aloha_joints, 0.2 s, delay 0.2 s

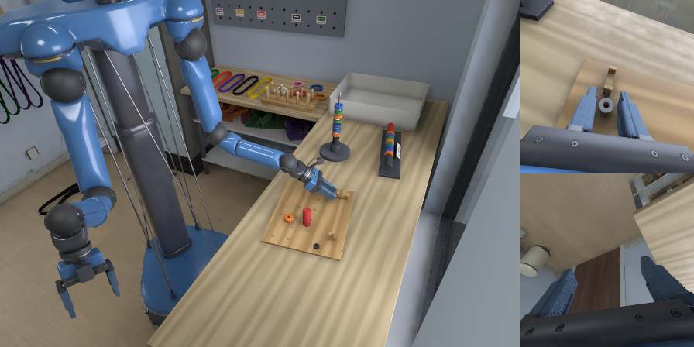R joints 23 20 110 0 -108 -23, 548 -417 241, 35 -15 -93, 3 99 -15, 94. L joints 27 1 81 -15 -29 -162, 545 485 32, 66 48 -58, 59 -81 0, 32. Torso joints 716. Base. Camera 1205 -366 1003, -62 47 -63, 64 77 -6
[0.473, 0.026, 1.418, -0.264, -0.508, -2.819, 0.34, 0.407, 0.349, 1.923, 0.002, -1.885, -0.405, 1.00, 0.716, 0.000, 0.000, 0.000]

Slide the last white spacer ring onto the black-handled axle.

[0.472, 0.028, 1.407, -0.270, -0.498, -2.813, 0.00, 0.408, 0.349, 1.923, 0.002, -1.885, -0.405, 1.00, 0.716, 0.000, 0.000, 0.000]
